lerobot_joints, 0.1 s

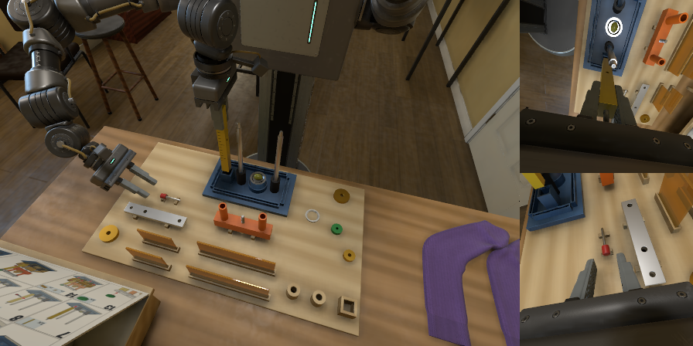R joints 81 55 -106 92 -34 33 -135, 521 -252 848, 0 77 -64, 100 0 0, 32. L joints 124 -9 -104 99 -65 30 -70, 417 -64 1044, 0 0 -100, 100 0 0, 20. Torso joints 704. Base. Camera 829 128 1442, -59 -14 -80, -26 96 2
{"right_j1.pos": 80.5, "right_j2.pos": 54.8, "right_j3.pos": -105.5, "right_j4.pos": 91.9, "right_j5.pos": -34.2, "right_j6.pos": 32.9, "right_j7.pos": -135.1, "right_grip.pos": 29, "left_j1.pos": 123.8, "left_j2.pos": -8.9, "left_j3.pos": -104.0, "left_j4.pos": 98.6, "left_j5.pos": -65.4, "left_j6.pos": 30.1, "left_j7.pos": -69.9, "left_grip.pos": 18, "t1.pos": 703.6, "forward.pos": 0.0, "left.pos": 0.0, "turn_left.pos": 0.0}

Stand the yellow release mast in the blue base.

{"right_j1.pos": 78.5, "right_j2.pos": 52.8, "right_j3.pos": -105.1, "right_j4.pos": 91.8, "right_j5.pos": -32.6, "right_j6.pos": 30.8, "right_j7.pos": -134.4, "right_grip.pos": 23, "left_j1.pos": 122.4, "left_j2.pos": -9.1, "left_j3.pos": -104.6, "left_j4.pos": 99.3, "left_j5.pos": -64.9, "left_j6.pos": 28.4, "left_j7.pos": -69.3, "left_grip.pos": 8, "t1.pos": 703.6, "forward.pos": 0.0, "left.pos": 0.0, "turn_left.pos": 0.0}
